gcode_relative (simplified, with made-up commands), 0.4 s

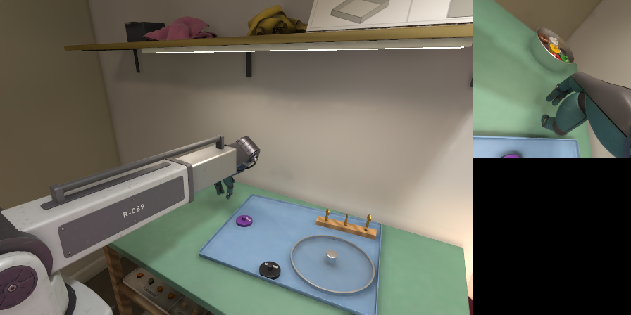R 702 -107 78, 1 0 -100, 52 85 1, 28, tips 15 26 122, 23 69 123, 7 69 123, -9 32 79, -18 32 70. Base. Camera -137 -440 586, 88 29 -38, 31 -95 -3

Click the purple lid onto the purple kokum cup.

G91 G1 X-44.9 Y-76.1 Z-17.3 A0.1 B0.0 C0.9 S27.9
